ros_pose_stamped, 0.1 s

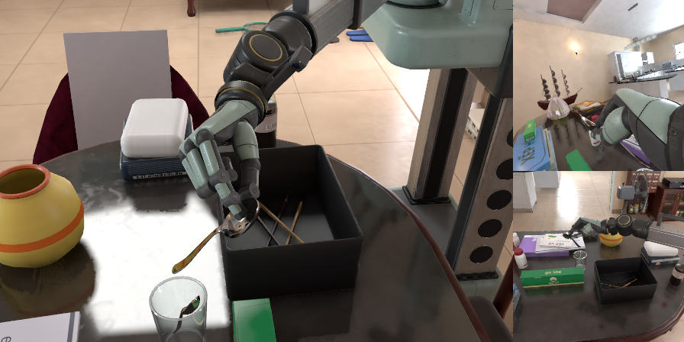R 504 794 264, -23 79 -56, 79 49 37, 0, tips 16 41 124, 18 53 125, 7 45 62, -10 44 55. Camera 525 1231 613, -7 -82 -57, -100 9 0
pose: {position: {x: 0.5042, y: 0.7944, z: 0.2644}, orientation: {x: -0.357, y: -0.809, z: -0.359, w: 0.298}}
gripper: {position: 0.0000}
thumb: {thumb_x: 0.0158, thumb_y: 0.0411, thumb_z: 0.1235}
index: {index_x: 0.0176, index_y: 0.0529, index_z: 0.1251}
middle: {middle_x: 0.0065, middle_y: 0.0451, middle_z: 0.0624}
ring: {ring_x: -0.0101, ring_y: 0.0437, ring_z: 0.0553}

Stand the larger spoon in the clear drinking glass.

pose: {position: {x: 0.5378, y: 0.8127, z: 0.2548}, orientation: {x: -0.399, y: -0.759, z: -0.375, w: 0.353}}
thumb: {thumb_x: 0.0182, thumb_y: 0.0529, thumb_z: 0.1194}
index: {index_x: 0.0184, index_y: 0.0417, index_z: 0.1211}
middle: {middle_x: 0.0065, middle_y: 0.0451, middle_z: 0.0626}
ring: {ring_x: -0.0100, ring_y: 0.0433, ring_z: 0.0556}
